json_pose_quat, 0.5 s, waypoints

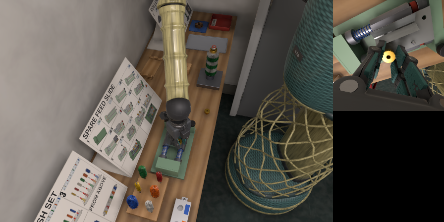R 635 119 99, 0 0 -100, -87 -49 0, 22. Base. Camera 694 617 1021, -2 -58 -82, -99 11 -5
{"arm": {"position": [0.635, 0.119, 0.099], "rotation": [0.001, 0.864, -0.504, 0.001], "gripper": 0.022}, "base": [0.000, 0.000, 0.000]}

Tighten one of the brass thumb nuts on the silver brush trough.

{"arm": {"position": [0.634, 0.119, 0.099], "rotation": [0.000, 0.504, -0.864, 0.000], "gripper": 0.013}}
